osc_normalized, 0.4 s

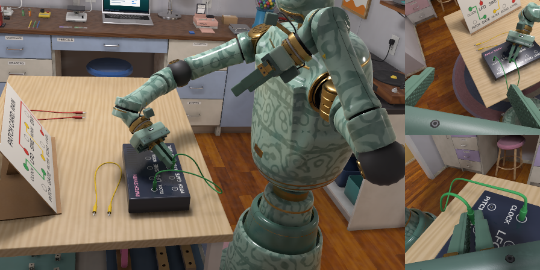R 451 59 901, -50 72 -48, 82 57 -1, 9. L 360 287 1228, 63 -27 -73, -62 -74 -26, 110. Base. Camera 762 1135 1604, -31 -82 -48, -95 29 10

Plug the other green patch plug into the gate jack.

[0.000, 0.000, 0.000, 0.000, 0.000, 0.000, 1.00, 0.000, 0.000, 0.000, 0.000, 0.000, 0.000, -1.00, 0.000, 0.000, 0.000]
